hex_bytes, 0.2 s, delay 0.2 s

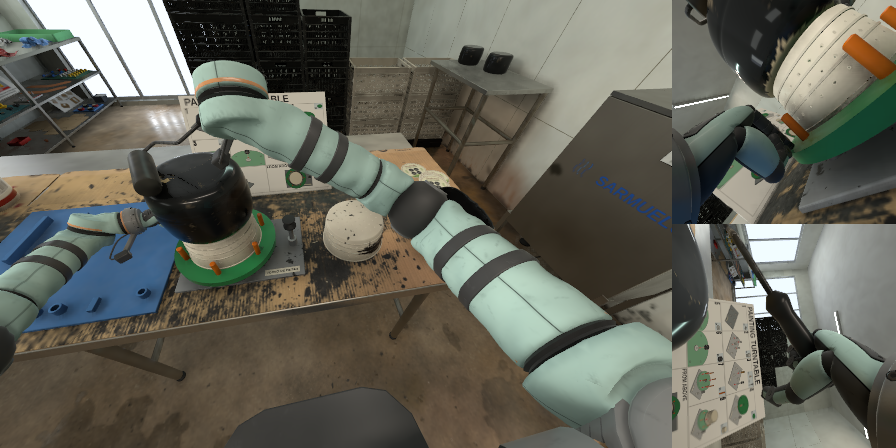R -165 174 455, 13 64 76, -69 -49 54, 9, tips 13 12 105, 16 35 55, 5 33 55. L -356 445 413, 61 70 36, -60 71 -36, 0, tips 18 -37 67, 14 -43 105, 5 -36 62. Base. Head -11 40. Camera 1362, 2 74 67, 100 -3 0

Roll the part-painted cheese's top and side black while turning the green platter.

7657C0870800800800D92800800800800800800800800800800800800800800800FFF8008008007F47FD7FF800800800800800800800800
